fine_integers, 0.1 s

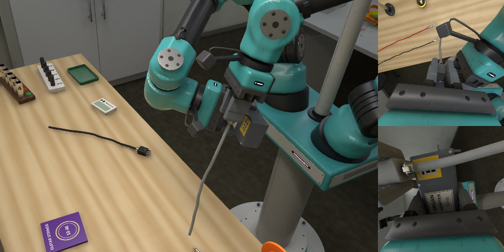R 488 199 355, -75 62 -23, 31 2 -95, 60. L 550 231 411, 30 2 -95, -28 -95 -11, 17. Camera 922 701 836, -40 -68 -62, -89 46 7
48815,19896,35540,-15600,-9523,4779,5991,54973,23147,41148,-30006,4648,-4623,1717

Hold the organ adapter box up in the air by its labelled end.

48824,19883,35574,-15582,-9525,4770,4989,55108,23098,39648,-29985,4603,-4592,0
